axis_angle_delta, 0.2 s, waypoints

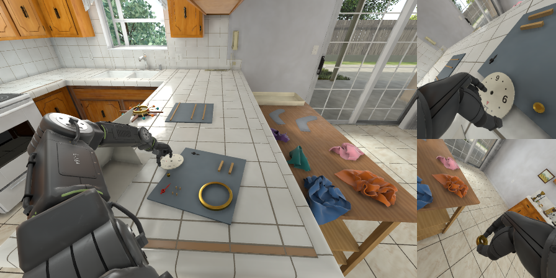R 742 -202 107, 0 0 -100, 95 -32 0, 8, tips 13 25 104, 12 55 106, 5 38 53, -9 36 47, -18 35 42. L 393 682 37, 0 0 -100, -97 -25 0, 41, tips 13 -3 105, 13 -75 106, 5 -37 62, -8 -34 56, -18 -33 50. Base. Head 48 33. Camera 114 68 570, 56 62 -54, 74 -67 0

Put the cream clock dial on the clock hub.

right position: 0.0 -0.1 0.0; rotation: 0.36 -0.93 -0.01 0.2; gripper: 0.0; thumb: 0.1 1.5 -0.5; index: 0.2 -1.6 -0.5; middle: 0.0 0.0 0.0; ring: 0.1 -0.1 0.1; little: 0.0 0.0 0.0
left position: 0.0 0.0 -0.2; rotation: 0.12 -0.20 0.97 0.7; gripper: 4.1; thumb: 0.0 0.1 0.0; index: 0.0 0.0 0.0; middle: 0.0 0.0 0.1; ring: 0.0 0.0 0.0; little: 0.1 0.0 0.0
base: 0.0 0.0 0.0
head: -1.0 0.2
